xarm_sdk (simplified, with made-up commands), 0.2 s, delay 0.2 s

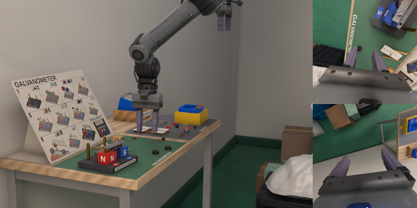R 392 -526 428, 0 0 -100, 0 100 0, 94. L 275 462 98, 0 0 -100, 98 22 0, 44. Base. Camera -483 1720 452, 49 -85 -18, -87 -50 1
right.set_servo_cartesian([392.2, -525.7, 427.5, -179.9, 0.0, 180.0])
right.set_gripper_position(850)
left.set_servo_cartesian([275.1, 461.7, 98.3, 179.7, -0.2, 102.8])
left.set_gripper_position(400)
base.move(0.0, 0.0, 0.0)

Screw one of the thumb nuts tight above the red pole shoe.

right.set_servo_cartesian([392.1, -525.4, 427.4, -180.0, 0.0, 180.0])
left.set_servo_cartesian([255.3, 376.1, 74.5, 180.1, -0.1, 109.9])
base.move(0.1, 0.2, 0.0)
